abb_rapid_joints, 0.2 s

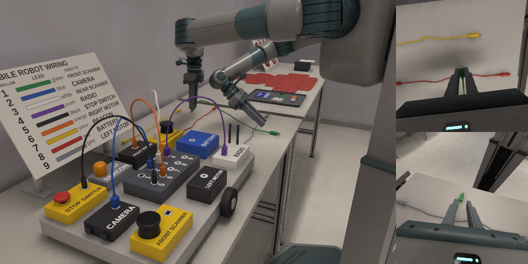R joints 71 -5 -108 69 111 -104 45, 398 22 54, -64 -40 -66, -54 84 0, 28. L joints 81 17 -103 64 86 -71 -105, 737 126 62, 4 2 -100, 45 -89 0, 16. Torso joints 827. Base. Camera -403 1046 542, 71 -59 -39, -64 -77 0
T_ROB_R: MoveAbsJ [71.1,-4.6,-107.8,69.4,111.4,-103.9,44.6], vmax, fine, tool0;
T_ROB_R: g_MoveTo 27.7;
T_ROB_L: MoveAbsJ [80.8,17.2,-102.9,63.8,86.3,-71.3,-104.9], vmax, fine, tool0;
T_ROB_L: g_MoveTo 15.9;
Set_torso [827.1];
Set_base [0.0,0.0,0.0];

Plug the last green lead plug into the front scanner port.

T_ROB_R: MoveAbsJ [71.5,-7.4,-111.5,63.2,115.2,-105.1,40.4], vmax, fine, tool0;
T_ROB_L: MoveAbsJ [80.1,16.0,-100.8,58.1,91.3,-74.1,-110.9], vmax, fine, tool0;
T_ROB_L: g_MoveTo 0.0;
